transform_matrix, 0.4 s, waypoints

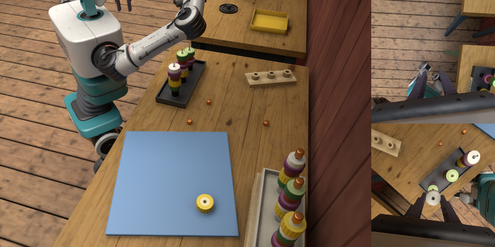R 449 -122 226, 0 0 -100, -98 21 0, 46. L 283 193 239, 1 0 -100, 79 -62 1, 40. Base. Camera -195 -1095 870, 37 57 -73, 84 -54 0
right matrix: -0.205 -0.979 -0.002 0.449 -0.979 0.205 -0.002 -0.122 0.002 0.002 -1.000 0.226; gripper: 0.046
left matrix: 0.618 0.786 0.012 0.283 0.786 -0.618 0.001 0.193 0.008 0.009 -1.000 0.239; gripper: 0.040
base: 0.000 0.000 0.000

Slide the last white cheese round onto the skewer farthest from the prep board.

right matrix: -0.204 -0.979 0.003 0.449 -0.979 0.204 0.003 -0.122 -0.004 -0.002 -1.000 0.195; gripper: 0.043
left matrix: 0.618 0.786 0.012 0.283 0.786 -0.618 0.000 0.193 0.008 0.009 -1.000 0.239
